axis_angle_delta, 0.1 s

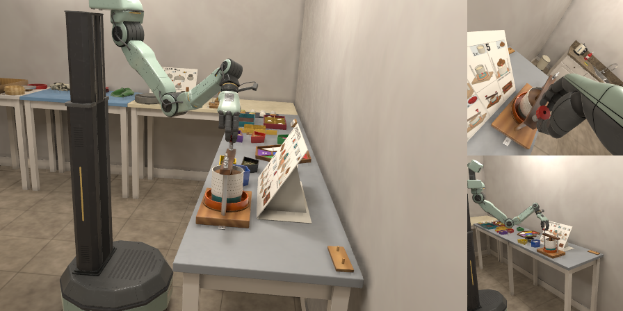R 599 -440 253, 0 1 -100, 2 -100 -1, 30, tips 16 32 149, 30 82 149, 7 80 148, -14 51 67. Base. Camera 677 -1938 632, -4 96 -29, 100 6 5

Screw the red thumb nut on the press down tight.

position: 0.1 0.0 -0.1; rotation: -0.32 -0.12 -0.94 0.1; gripper: 4.1; thumb: 0.3 -0.8 0.0; index: 0.0 0.6 0.1; middle: 0.0 0.7 0.1; ring: 0.0 -0.2 0.5
